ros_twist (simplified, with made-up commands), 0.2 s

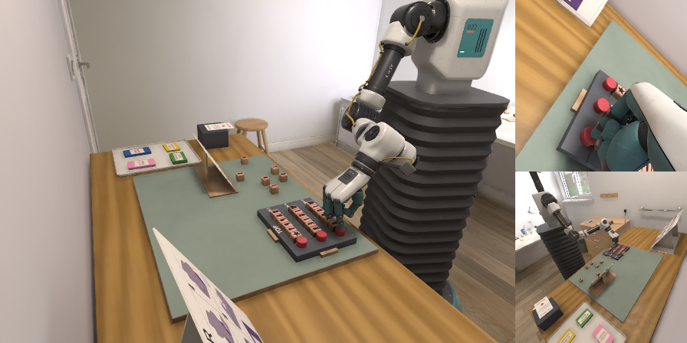R 431 -487 63, 1 0 -100, 34 -94 0, 0, tips 21 44 80, 17 48 125, 6 44 75, -10 40 66, -22 38 60. Base. Camera 1091 -760 534, -89 9 -44, 9 100 2

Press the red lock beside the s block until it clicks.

twist: {linear: {x: 0.006, y: -0.009, z: 0.037}, angular: {x: 0.00, y: 0.00, z: 0.00}}
gripper: {position: 0.000}
thumb: {thumb_x: 0.000, thumb_y: 0.000, thumb_z: 0.000}
index: {index_x: 0.000, index_y: 0.010, index_z: 0.002}
middle: {middle_x: 0.000, middle_y: 0.000, middle_z: 0.000}
ring: {ring_x: 0.000, ring_y: 0.000, ring_z: 0.000}
little: {little_x: 0.000, little_y: 0.000, little_z: 0.000}
cmd_vel: {linear: {x: 0.000, y: 0.000}, angular: {z: 0.00}}
